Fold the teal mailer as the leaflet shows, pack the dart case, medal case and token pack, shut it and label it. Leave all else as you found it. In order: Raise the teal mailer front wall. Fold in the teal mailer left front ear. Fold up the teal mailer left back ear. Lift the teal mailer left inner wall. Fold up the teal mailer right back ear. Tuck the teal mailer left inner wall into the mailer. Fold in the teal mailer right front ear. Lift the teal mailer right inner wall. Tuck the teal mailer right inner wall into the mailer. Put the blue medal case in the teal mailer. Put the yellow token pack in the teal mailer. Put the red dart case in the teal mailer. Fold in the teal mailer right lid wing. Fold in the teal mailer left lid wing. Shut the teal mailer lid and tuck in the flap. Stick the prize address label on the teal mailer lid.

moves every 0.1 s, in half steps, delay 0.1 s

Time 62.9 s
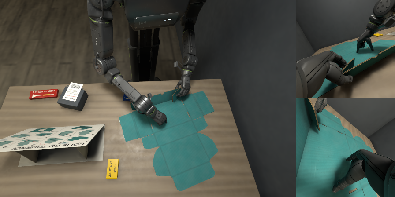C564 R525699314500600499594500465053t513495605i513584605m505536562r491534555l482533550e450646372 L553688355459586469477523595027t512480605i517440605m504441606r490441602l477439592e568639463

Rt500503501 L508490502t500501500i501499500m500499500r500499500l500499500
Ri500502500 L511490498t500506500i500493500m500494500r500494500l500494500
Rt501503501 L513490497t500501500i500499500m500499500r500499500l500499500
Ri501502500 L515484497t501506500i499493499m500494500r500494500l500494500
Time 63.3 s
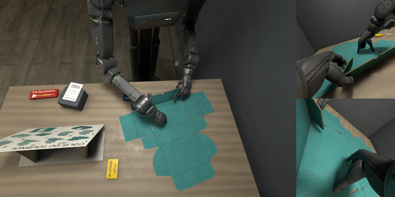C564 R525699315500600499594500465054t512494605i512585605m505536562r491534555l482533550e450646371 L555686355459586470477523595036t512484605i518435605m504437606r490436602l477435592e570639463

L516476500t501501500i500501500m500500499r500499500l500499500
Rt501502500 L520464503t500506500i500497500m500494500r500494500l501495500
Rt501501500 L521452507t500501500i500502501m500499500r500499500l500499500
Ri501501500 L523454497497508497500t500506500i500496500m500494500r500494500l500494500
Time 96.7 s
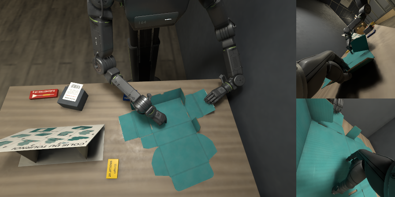C564 R525699314501600499594498465055t514492603i513582606m505536562r491534555l482533550e450646372 L599692346453583470571555544004t513471605i517456606m503454605r490454602l477455592e613631424

Lt500495498i500505498m500501499r500501500l500503500
L500502498t502482494i499510496m500503498r500503499l500504500
Lt504471486i499515493m501505496r500504498
Lt504469484i499517492m501507496r501505498l501502499
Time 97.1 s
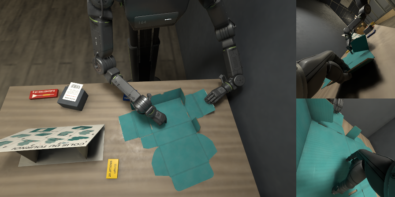C564 R525699314501600499594498465055t514492603i513583606m505536562r491534555l482533550e450646372 L599692346453583470571556544001t513470604i517458605m503455605r489455603l476458592e613631424

L498496498505500497500l502503499
L489478493512500484500t504471485r501506497e530472519
L478460489521500472500
L470446487525498463500l501504498
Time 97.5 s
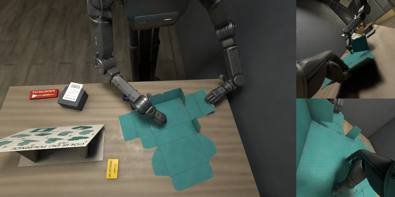C564 R525699314501600499594498465055t514492603i513583606m505536562r491534555l482533550e450646372 L597689345459588475575548546000t513469604i517459605m504456604r489455602l477457593e617628426

L465444484525498461500
L457448482525498461500
L451452481527498463500i499514493m499504498r501505498
L447456480527498463500r501504498
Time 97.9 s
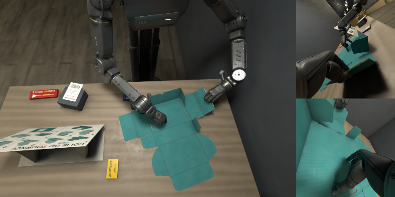C564 R525699314501600498594498465055t514492603i513582606m505536562r491534555l482533550e450646372 L592682343479597486583525550000t512470604i517461604m504457603r489456602l477456592e625617426

L445460479526498465500t506469484i499511494m500502499
L442464476524496467500i499510495l500505498
L438466476521496472500i499509496m500501500
L436472475516496477500m500501500r500503499l499505498
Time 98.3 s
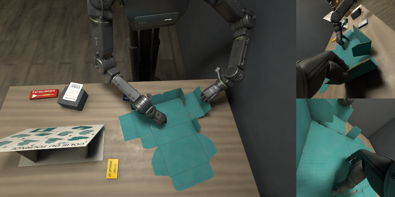C564 R525699314501600498594498465055t514492603i513582606m505536562r491534555l482533550e450646372 L583675340503600501585496552000t511471604i516462604m504458603r490456602l477455592e627615417

L432476472512496482500t507468483
L432480472512496484500
L431484472509496488500m500504497l498506498
L429490471i501507496
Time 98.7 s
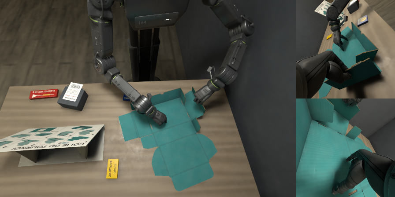C564 R525699314501600498594498465055t513492603i513582606m505536562r491534555l482533550e450646372 L573671337514599507584484552000t511473605i515463604m504458603r489456602l478454593e622619407

L429496471t508466483m500503498l497506498
L428502473i500505497m500501499
L434504475t509464482i497502499r500501500l496506498
L455508481
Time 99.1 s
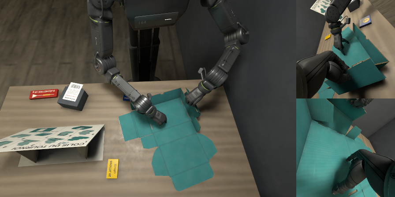C564 R525699314501600498594499465055t513492603i513583606m505536562r491534555l482533550e450646372 L560669333517598509584480551001t510475605i517463603m503460602r489457602l477452593e616623398

Lt510463482i500504498m500501500
Li500506497
Lr501502499
Lt510464482i499504498
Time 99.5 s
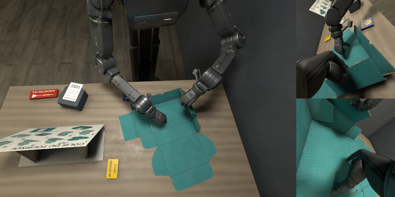C564 R525699314501600499594499465055t513492603i513583606m505536562r491534555l482533550e450646372 L558668332517598509584480551001t511474604i517463604m503459603r490457602l477451593e614624396

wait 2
Lt511464482
L503512497t508472489i500503499r500501499l496505499
L510510500498496508500t503490498i500501500m500501500r500501500l500502500
L520506503496496509500t500501500i500499500m500499500r500499500l500499500
L527502506495496511500t500501500i500500499m500499500r500499500l499499500
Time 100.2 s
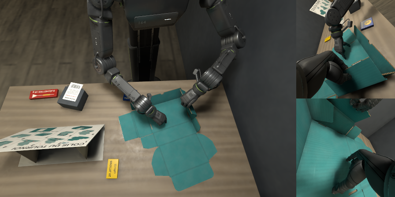C564 R525699314501600499594499465055t514492603i513583606m505536562r491534555l482533550e450646372 L559669332516598509584482551004t510476605i516460605m503459603r490456602l478449594e615624398

L529498507495496511500t500498499m500500499r500500499l498501500
L529496509495498511500t500498499i500500499m500499500r500499500l499501500
L529496509495498511500t500500499i500496500m500497500r500497500l501497499
L529494509496500509500t501504500i500483500m500489502r500493500l499488499
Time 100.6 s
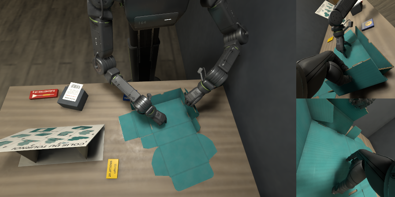C564 R525699314501600499594499465055t514492603i513583606m505536562r491534555l482533550e450646372 L564668333510599506584488553007t510479604i516462604m503458603r490455602l477449593e619622403

L529494509496500509500t502498500i501484500m500493502r500494500l500494499
L531492509494500509500t503502500i501483499m500490502r500490500l499492499
L537490510493500511500t503499500i501494500m500495501r500495501l500500499
L538490513493500511500t501504500i501493501m500491500r500491500l500496499
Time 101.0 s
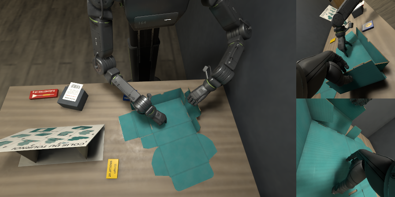C564 R525699314501600499594499465055t514492603i513583606m505536562r491534555l482533550e450646372 L569666335504600503585495553023t513481604i517444604m503447605r490445602l477440592e623619409

L538488513493500511500t500502500i501498501m500495500r500496500l500499499
L534482512493500511500t500507500i500492501m500491500r500491500l500493500
L527470508493500511500t500502500i500497500m500497500r500497500l500498500
L518458504496500509500t500507500i500493500m500492500r500493500l500494500
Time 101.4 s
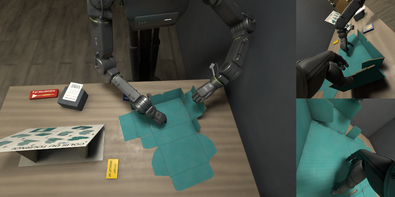C564 R525699314501600499594499465055t514492603i513583606m505536562r491534555l482533550e450646372 L575662338497600498585504553035t513486605i518438605m503438605r490438602l477435592e627615415

Ri501489502 L510450500496500507500i500494500r500494500l500495500
L502460498t500504500i500495500
Lt500501500
hold
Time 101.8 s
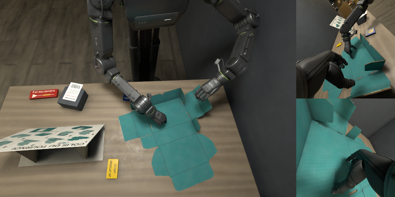C564 R525699314501600499594499465055t514492603i512582606m505536562r491534555l482533550e450646372 L576656338495600496585507553045t513490605i518433605m503433605r490432602l477430592e629611416

Lt500499500
hold
R498524502t503504500i502490501 L497502497t500502500i500497500m500497500r500498500l500498500
R507512489502494502500t503503500i502492501 L481504494502498500500l500497500
R516496475502488502500 L464508488502496498500r500498500l500498500
R520478468502488502500t503503500 L451510483t500504500i500497500m500496500r500496500l501498500
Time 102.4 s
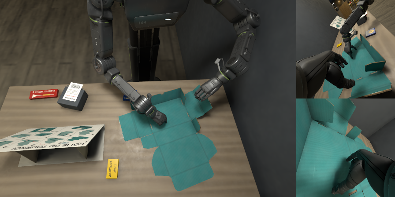C564 R526699314501600499594498467052t516493603i513580606m505536562r491534555l482533550e451646370 L574656337495600497584506554048t513491605i518430605m503431605r490430602l477428592e628613415

R517460469t498502502i500494502 L447510482501496496500t500503500m500497500r500497500l500498500
R509442477502502500500t497500501i499502500 L444510483501496496500t500505500i500495500m500495500r500495500l500497500
R495436485500508500500t496502501i498505499 L443508489501496496500t500502500i500498500m501498500r500498500l500499500
R481450477499506496500i499507498 L443508491501496496500t500506500i500494500m501494500r500494500l500495498
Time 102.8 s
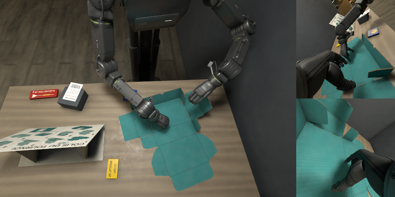C564 R528690308500600500595500469048t514495605i514575608m505536562r491534555l482533550e452644365 L564658333497600498583504556057t512495605i518426605m503426605r490425602l477424592e623618409

R469468464498500489500t499502500i499508498 L443508487500496498500t500503500i500498500m500497500r500497500l500497499
R461488448497494487500t499503497i499505497 L444510485502496498500t500507500i500494500m500494500r500494500l500494498
R454498440495492485500t500504495 L444512483502496498500t500503500i500497500m500497500r500497500l500496499
R451504437495492485500t500504495i500501498 L446512484501496496500t500506500i500494500m500494500r500494500l500494497
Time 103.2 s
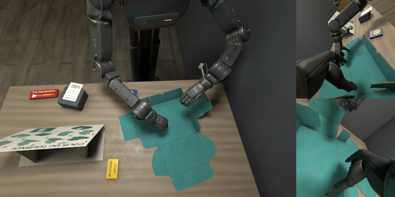C564 R524687302506600499595494470047t513499604i513579606m505536562r491534555l482533550e449641361 L556660331498600499582502558067t512500605i518421605m503421605r490421602l477421590e618623403

R451504437495492485500t500504494i500497494 L448514486501496496500t500503500i500497500m500497500r500497500l499497499
R451504437495492485500t500504495i500496494 L453524489500496498500t500505500i500495500m500495500r500495500l499496498
R451502437495492485500t500505493i500496494 L459540491500496498500
R451504437495492485500t500504495i500497494 L473572494
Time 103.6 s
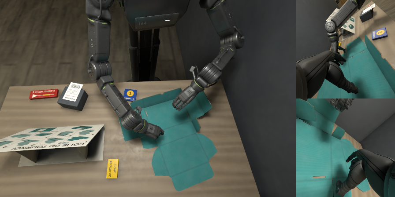C564 R516687290515599497596484475039t513504597i513576600m505536562r491534555l482533550e447638356 L548663328500600500580500560078t512506605i518415605m503416605r490415602l476416588e612628399

R452506440495492485500t500504495i500496494 L482600498
R459522446495494487500i500496494 L492620500
R467536457496496491500t500503500i500498500 L497626503
R481534475497496495500t500507499i501494500m500500498r500500499l501500499 L502622502
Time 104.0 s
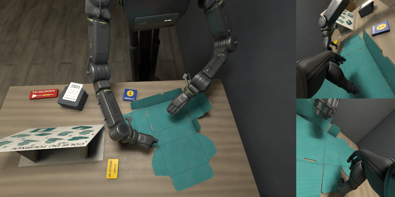C564 R508691279525597495595475480032t513509591i513571593m505536562r491534555l482533550e450634350 L544683327500600501580499560080t512507604i518414605m503415605r490414602l476415587e606633400

Rt500500499i500499499m500500501r500499500l501500500 L501612504
Rt500498499i500500497m500500501 L501588504
Rr500500501 L499562504
L500532502
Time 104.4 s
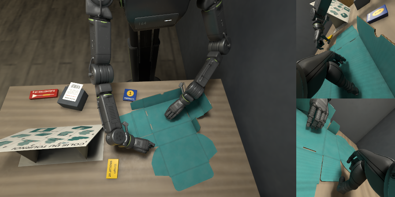C564 R507693277526596495595474482030t513510591i513569592m505536562r491533555l482533550e452633348 L544698327500600500580500560080t512507604i518414605m504415605r490414602l476415587e602636401

R500500502 L501524504
Lm500498502
hold
Lt501498501m500497503
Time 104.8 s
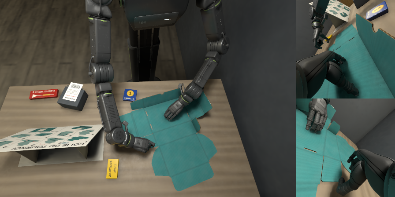C564 R506693278526597495595474482031t513509591i513570591m505536563r492534556l482533550e453632347 L544699327499600498580502560080t512508604i518415605m504416603r490414602l476415587e601637401

Lm499496503
hold
R500502498 Lt501498501i500500499m499495503
hold
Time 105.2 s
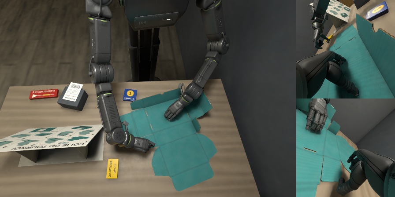C564 R507693278526597495595474482031t513509591i513570591m505536563r492534556l482533550e453632347 L544699327499600498580502560080t512508604i518415606m504416604r490414602l476415587e601637401

Lt501497501
Li500499500m499494503
R498502498
Lm498493502
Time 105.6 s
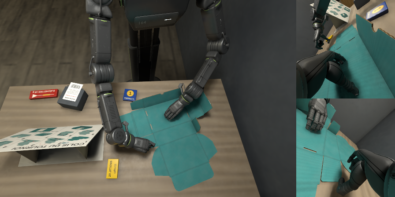C564 R507693278526597495595474482031t513509591i513570591m505536563r492534556l482533550e453632347 L544698327498600497580503560080t512507604i518414605m504416605r490414602l476415587e602637402

Lt501498501
R499512496
R497532495 Lt502498501m498493501
R495544495 Lm498492501
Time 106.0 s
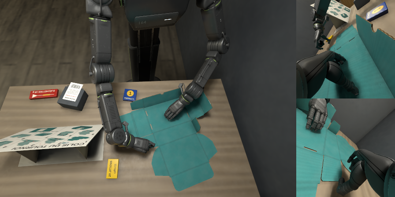C564 R506695277526597495595474482031t513509591i513570591m505536563r492534556l482533550e455631346 L544698328498600497580503560079t512507604i518414605m504416606r490414602l476415587e602637402

R497544497
R498532500
Lm498491500
R502508498
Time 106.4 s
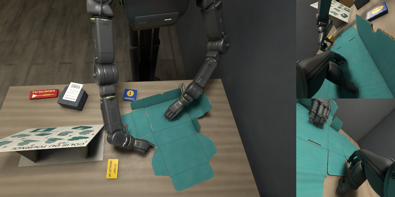C564 R506700277526597495595474482031t513509591i513570591m505536563r492534556l482533550e459629343 L544698328498600497580503560079t512507604i518414605m503415605r490414602l476415587e602637402

R510508502
R516506504
R521506505
R519506504 Lm499491500
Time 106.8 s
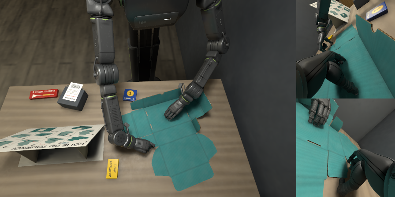C564 R508700278525597494595475482032t511508591i513570591m505536563r492534556l482533550e460629344 L544698328499600497580503560080t512507604i518414605m503415605r490414602l476415587e602637402

Lm499490500
Rt502502500 Lt503499500
Lt503498501m499489501
R510506502t503503500
R510502502501502496500 Lt504498501
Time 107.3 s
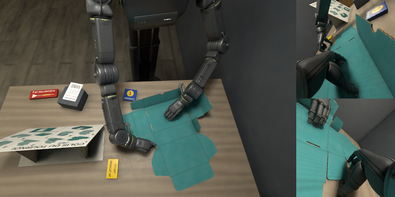C564 R508700278525597494595475482034t511507591i513570591m505536563r492534556l482533550e460630344 L544698328499600497580503560080t512507604i518414605m503416605r490414602l476415587e602637402

R510500502t504504499 Lm499488501
R510498502501500494500 Lm499488500
R510496502499500494500t505505499 Lt503498501m499487500
R510492502499500494500
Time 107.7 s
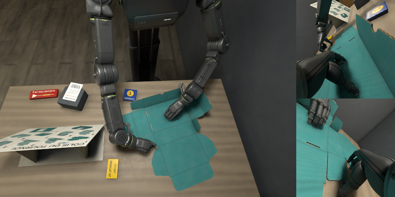C564 R508700278526596495595473482034t510507592i513570591m505536563r492534556l482533550e459631345 L544698327498600497580503560080t513507604i518414605m504416605r490414602l476415587e602637402

R510488502500502492500t506506498 Lm498486500
R510486502500502492500
R512486503498500489500t506507497
R513484505499500487500t507507497 Lt503497501m498485499
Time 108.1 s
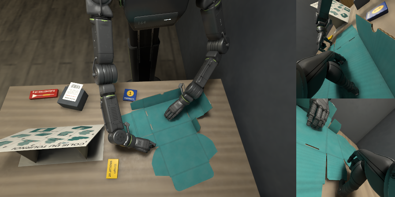C564 R508697278530595494593469482032t510508592i513570591m505536563r492534556l482533550e457632346 L544698327498600497580503560080t513507604i518414605m503416605r490414602l476415587e602636402

R515478506497500485500
R517474508498502481500t508505497
R521468509497502477500 Lm499485499
R526464510496500472500t508503498 Lt502497501
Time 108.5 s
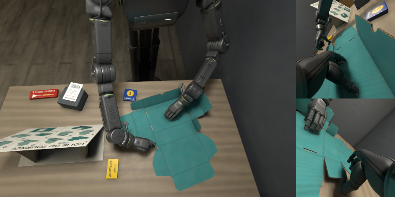C564 R509693278538592492591461483029t510511590i513570591m505536563r492534556l482533550e455634349 L544698327498600497580503560080t513508604i518414605m503415605r490414602l476415587e602636402

R534464514495500468500t509502498
R541464518496500464500t509500498 Lm499485499
R548468521495500466500t508498499 Lt502497501
R554476523498500475500t507495500 Lm500485498
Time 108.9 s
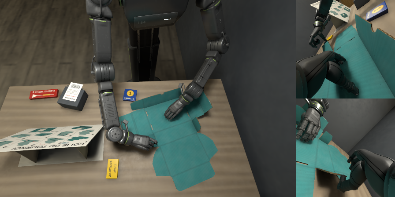C564 R514684280555583489581444485024t515517588i513570591m505536563r492534556l482533550e455637352 L544698328499600497580503560080t513507604i518414605m503415605r490414602l476415587e602636402

R561488522t505494501 Lt502497501
R563502519t504492501
R556512515500502500500t503490501 Lt500495501i500502501m500503501
R536504506t499493500 Lt500490502i500505501m501511502
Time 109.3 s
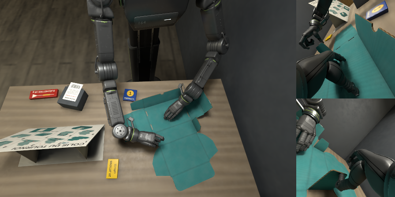C564 R525682283560580489578439485030t519511590i513570591m505536563r492534556l482533550e459639355 L544699327499600499580501560081t513508604i518414605m503401604r490414602l476415587e601637401

Rt498495499 Lt500484503i499509502m501513502
Rt497496499 Lt500483503m501513502
Lt500485503i500507502
Rt497499499 Lt500488502i500505501m500509502
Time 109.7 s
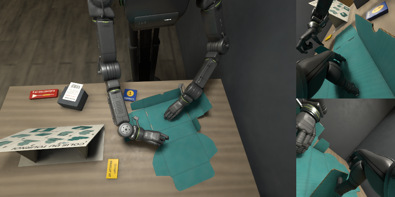C564 R526682284559580488578440485034t516507591i513570591m505536563r492534556l482533550e460639356 L544699327499600499580501560081t513508604i518415605m503406604r490414602l476415587e601637401

Lt500489502
Rt498501498
Rt498501498 Lt500489502i500504501
Lt500491502m500507502
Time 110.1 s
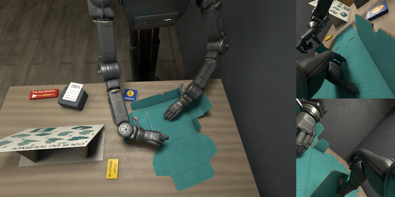C564 R526682284559580488578440485033t513508591i513570591m505536563r492534556l482533550e460639356 L544699327499600499580501560081t513508604i518415605m503406604r490414602l476415587e601637401

R512506503502498502500t499501499 Lt500493502i500502501
R533514508502494509500 Lt500494502
R553522512503492515500t500500499 Lm500506502
R560528516504492519500 Lt500490502i500503501m500507502
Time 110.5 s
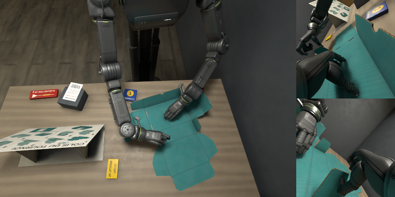C564 R532685285555583491582444487031t512509591i513570591m505536563r492534556l482533550e463638354 L544699327499600499580502560081t513509604i518416606m503406604r490414602l476415587e601637401

R560536518503494521500 Lt500483503i500507501m500509502
R551544518503494523500t501500499 Lt500474503i500511502m500512502
R544552514503494523500 Lt500476503
R537558510503494523500 Lt500480503i500509502m500510502
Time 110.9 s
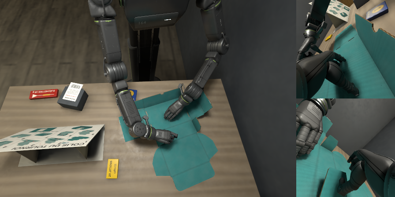C564 R540693288544590494589456489031t512510591i513570591m505536563r492534556l482533550e470635352 L544699327499600499580501560081t512507604i518416606m503408604r490414602l476415587e601637401

R525550508502496519500t501499499 Lt500484503i500507502m500508502
R514530503501498513500 Lt500487502i500505501m500507502
Lt500489502i500504501m500506502
R502512502t501498499 Lt500488502i500504501
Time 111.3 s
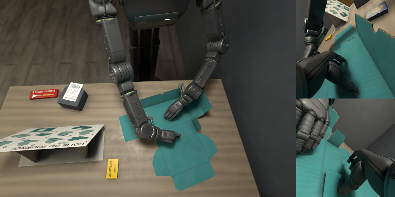C564 R542697289537593495592463490030t512511590i513570591m505536563r492534556l482533550e475631348 L544699328500600499580501560081t512507604i517417606m503408604r490414602l476415587e601637401

R496498499500498498500 Lt501489503
R487474495501498496500 Lt501489502
R471452491501496494500t502497500 Lt501490502i500502500
R454440487500496492500
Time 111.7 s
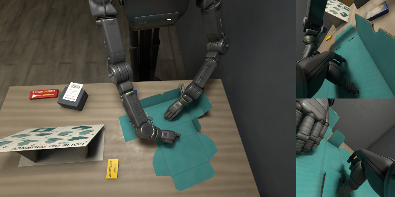C564 R540694288538593496592462491031t513509591i513570591m505536563r492534556l482533550e472633350 L544699327499600499580501560081t513508604i518417606m504409604r490414602l476415587e601637401

R448434484499496496500t501498499 Lt500491502
R454424485500496500500t500499499e437504498 Lm500505502
R467428490505502503500t499500500 Lt500492502i500501500
R478450497516514502500t499501500
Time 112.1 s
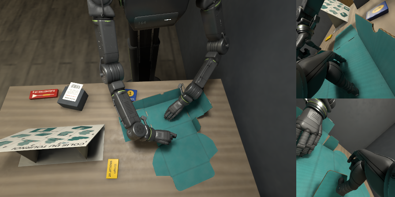C564 R533681286538592497592462492032t513508591i513570591m505536563r492534556l482533550e461635350 L544699327499600499580502560081t513508604i517417606m503409604r490414602l476415587e601637401

R485476501525524498500
R488490499530530495500 Lt500491502
R490498500532532495500 Lt500486503i500504501m500506502
R488500499532534495500 Lt500484503i500505501m500507502
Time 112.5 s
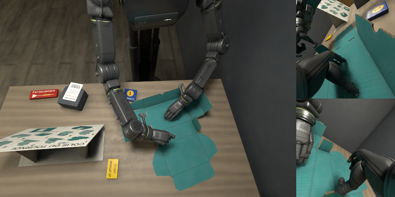C564 R530678286540591505588463472031t513509591i513570591m505536563r492534556l482533550e458636352 L544699327499600498580502560081t513508604i518417606m503409604r490414602l476415587e601637401

R487502501532534495500
R485502501532534495500 Lt500482503i500506501
R485504501532534495500 Lm500508502
R488504499532534495500
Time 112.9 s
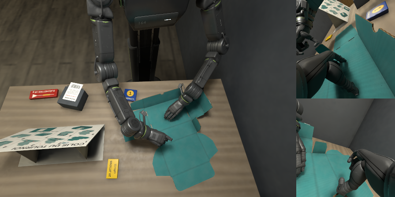C564 R528678287545588514579468448031t513509591i513570591m505536563r492534556l482533550e455639355 L544699327499600499580502560081t512507604i518418606m503409604r490414602l476415587e601637401

R487504501532534495500
R487504501530534495500
R487504501530534496500
R487504501531532497500
